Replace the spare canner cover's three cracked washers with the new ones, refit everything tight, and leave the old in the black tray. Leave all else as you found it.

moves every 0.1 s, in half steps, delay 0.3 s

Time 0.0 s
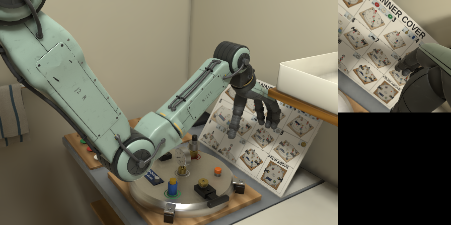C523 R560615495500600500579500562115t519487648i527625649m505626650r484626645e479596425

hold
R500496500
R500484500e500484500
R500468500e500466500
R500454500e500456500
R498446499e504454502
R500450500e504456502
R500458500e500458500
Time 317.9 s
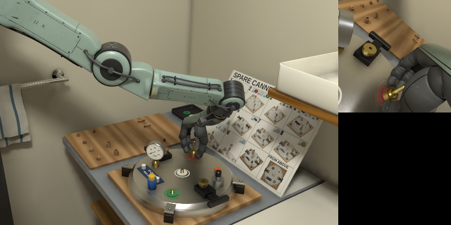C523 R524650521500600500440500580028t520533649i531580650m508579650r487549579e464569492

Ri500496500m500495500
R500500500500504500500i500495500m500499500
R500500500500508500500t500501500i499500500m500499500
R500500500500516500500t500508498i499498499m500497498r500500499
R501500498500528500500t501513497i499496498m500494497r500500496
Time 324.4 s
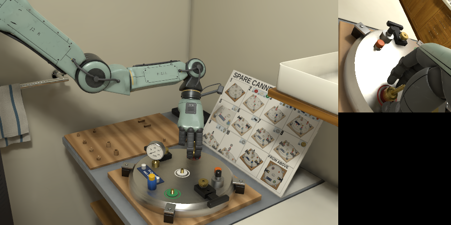C523 R524649521500600500494500400034t519530648i531582650m508583649r487548575e445583515

R482440491500464500500r500500501
R481444488498458499500
R481452488500450500500
R477458488500444500500
R475466487500436500500
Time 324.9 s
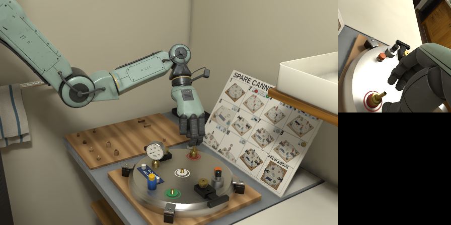C523 R521635520500600501528501404033t519529648i530582650m508582650r487549579e434593511

R474474484500428500500
R473486483500426500500
R473496483500426500500
R473500486500426500500
R473500486500426500500
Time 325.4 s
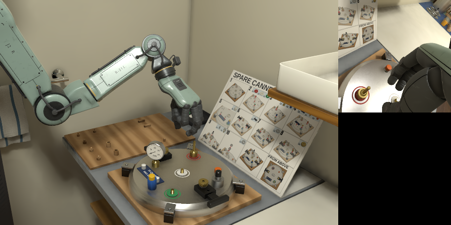C523 R515626516500600500578500437033t519530648i530582650m508582650r487549580e418603502

R473500486500428500500
R473502486500428500500
R473502486502428501500
R475502487502430501500
R475500487500428500500
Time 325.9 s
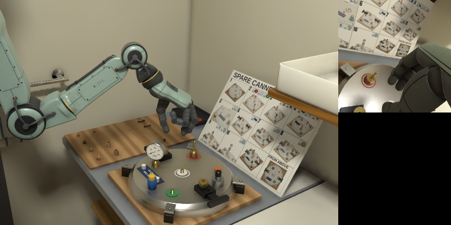C523 R507625512500600499600500502033t519530648i530582650m508582650r487549580e404609491

R473500488500426500500
R473504486501426503500
R473508486501428503500
R475510487501434503500
R478512491501442503500
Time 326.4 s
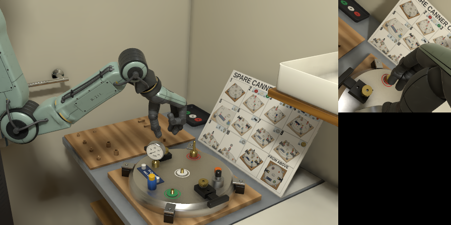C523 R500625509501600500575499566033t519530648i530582650m508582650r487549580e403609485

R485512494499458502500
R491510495498474504500
R495506497498488504500
hold
hold
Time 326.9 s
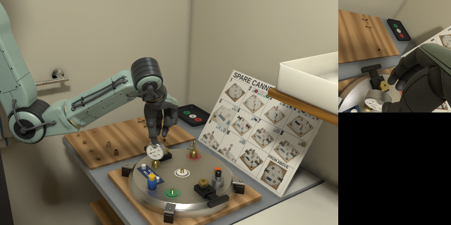C523 R494628506501600500533500595033t519530648i530582650m508582650r487549580e411607482

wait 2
Re497494501
R500502500e493486501
Re490480502
Re488474501
Re486468501
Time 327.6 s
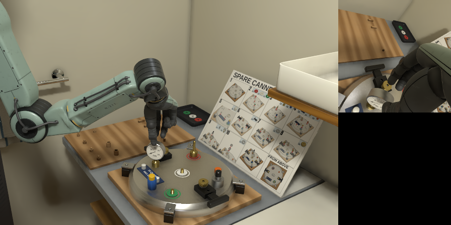C523 R494628506500600499530501595033t519530648i530582650m508582650r487549580e412606482

Re486466501
Re486466501
Re488466501
R500498500e490468502
Re491474500
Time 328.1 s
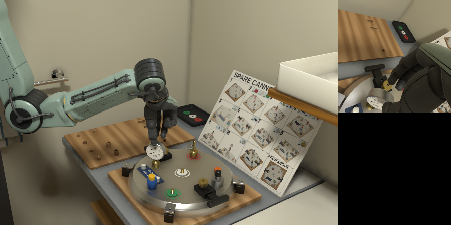C523 R494629506500600499530501595033t519530648i530582650m508582650r487549580e409598482

Re493480501
hold
Re497492501
hold
hold
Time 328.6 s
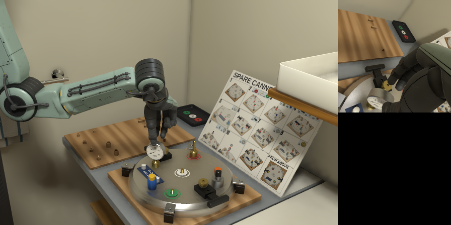C523 R494629506499600499530501595033t519530648i530582650m508582650r487549580e407591483

hold
hold
R499506502503500499500
R497514501
R498526499
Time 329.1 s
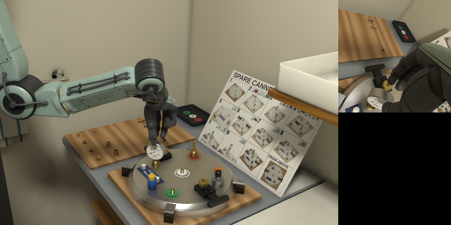C523 R494629506500600499530501595033t519530648i530582650m508582650r487549580e406590483

R500532500
R500526500500498500500
R500514500
R500506500
R500502500
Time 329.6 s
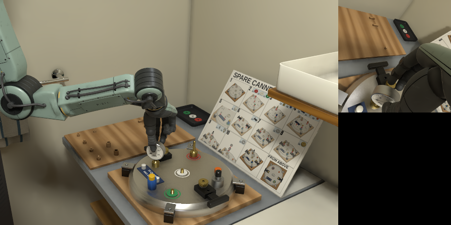C523 R493635506500600501530499596033t519530648i530582650m508582650r487549580e405590483

hold
hold
Rt500503500i500497500m500496500
R500500500500502500500t500504500i500496500m500494500
Rt500504500i500495500m500494500
Rt500504500i500495500m500494500
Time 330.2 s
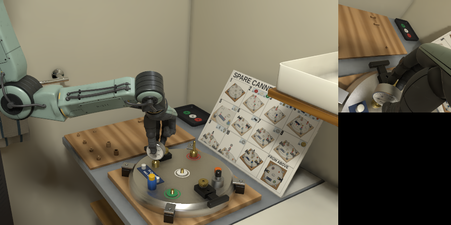C523 R494636506500600501529499596033t519530648i530582650m508582650r487549580e405590483

R500498500500502500500i500495500m500494500
Rt500503500i500495500m500494500
Rt500503500i500495500m500499499
Rt500499500i500495500m500500499
R500500500500502500500t500503500i500499500m500497499
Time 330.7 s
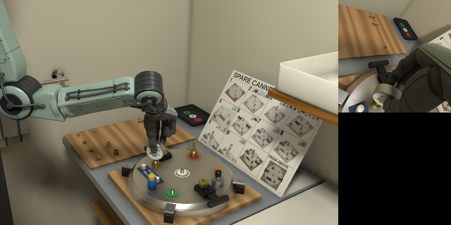C523 R494636506500600501531499595019t519535648i530574650m508572650r487549580e405590483

Rt501509498i500498499m499493498r500500498
R499498502t502515496i499495498m499492497r500500496
R500492500t502516495i499494497m499492497
R507482495t501516496i499492498m500491497r500500497
R519472490500504500500i499492498r500500497
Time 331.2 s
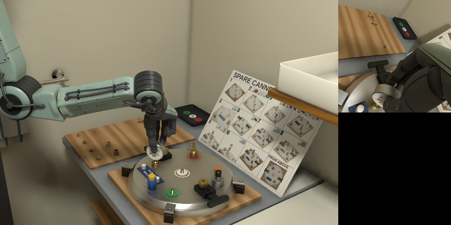C523 R494636506500600501531499595016t519536649i531572650m508570650r487549578e404590483

R539472482500508500500r500500497
R559478474500510500500r500500497
R570488467500512500500r500501497
R570498467498512499500
R552504475498510499500r500501497
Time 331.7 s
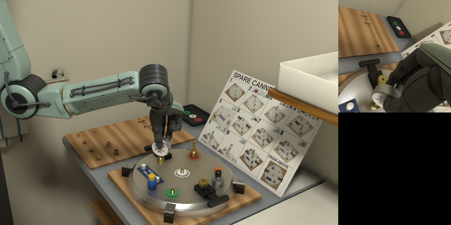C523 R500630503500600501535499594015t520536649i531571650m509570650r487549573e409589482

R531502485
R514500491499504497500
R504500497r500502499
R499500502500500500500
hold
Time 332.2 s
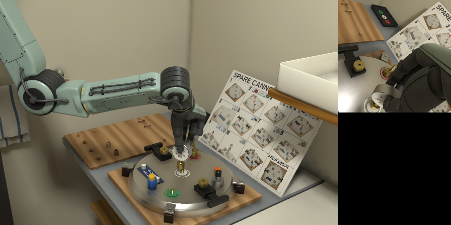C523 R514630496500600500543500590015t520536649i531571650m509570650r487550569e421584479

R500500500
hold
hold
R500500500
R503502504
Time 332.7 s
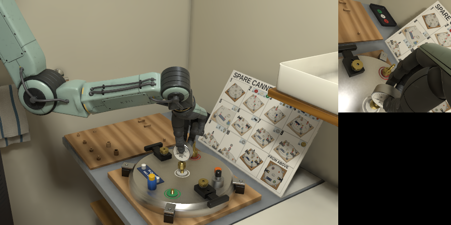C523 R514630496500600500543500590015t520536649i531571650m509570650r487552568e421584479

R503506504
R504510502
R502512501
R500512500
R500510500
R500506500
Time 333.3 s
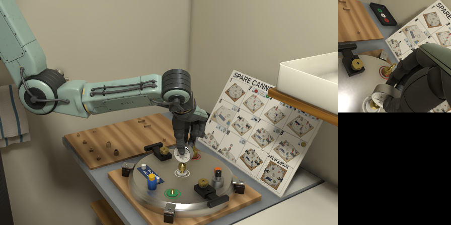C523 R515632497500600500543500590015t520536649i531571650m509570650r487552568e422584479

R502504501
hold
hold
R502504501500506500500
R502502501500514500500
R503502499500528500500
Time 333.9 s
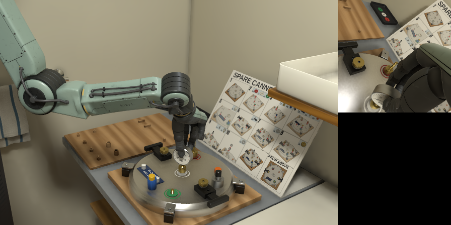C523 R515634497500600500543500590015t520535649i531570650m509569650r487552568e422584479

R503504499500542500500
R501504498501556498500
R502504496499568497500i499495498
R502504496498570499500
R502504496500566500500
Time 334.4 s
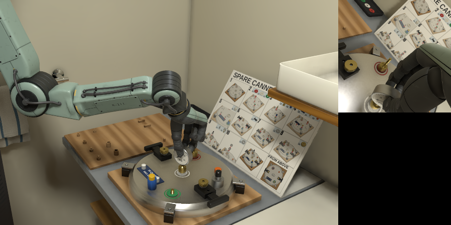C523 R515634497500600500564500576015t520536649i531570650m509569650r487552568e416586480

R500504496500562500500
R499502497500560500500
R499502497498560499500
R499504497498560499500
R497504496498560499500
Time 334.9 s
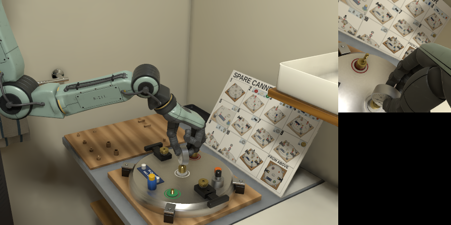C523 R515634496500600500597500525015t520536649i531570650m509569650r487552568e403590484

R497504496500560500500
R497504496500560500500
R497504496500564500500
R496504498498566499500
R496504498497570501500
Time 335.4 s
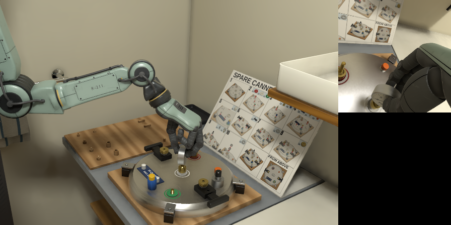C523 R514634495500600500595500469015t520536649i531570650m509569650r487552568e400591487

R496504498499574502500
R495504497499576502500
R494504499499572502500
R496504500499562502500
R496504500499546502500
